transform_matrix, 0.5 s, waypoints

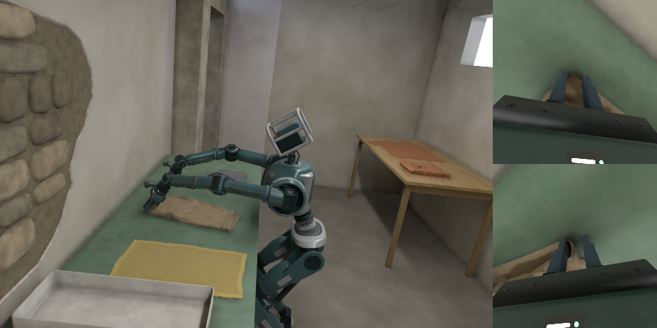R 707 -174 23, 41 0 -91, -29 -95 -13, 26. L 741 69 24, 57 1 -82, 28 -94 18, 26. Base. Camera 215 1732 866, 2 -95 -31, -99 -5 10
right matrix: 0.866 -0.292 0.406 0.707 -0.319 -0.948 -0.001 -0.174 0.385 -0.129 -0.914 0.023; gripper: 0.026
left matrix: 0.775 0.279 0.567 0.741 0.333 -0.943 0.008 0.069 0.537 0.183 -0.824 0.024; gripper: 0.026
base: 0.000 0.000 0.000

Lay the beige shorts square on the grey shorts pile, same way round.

right matrix: 0.770 -0.543 0.335 0.685 -0.569 -0.822 -0.024 -0.178 0.288 -0.172 -0.942 0.116
left matrix: 0.703 0.527 0.477 0.720 0.585 -0.810 0.034 0.100 0.405 0.256 -0.878 0.112
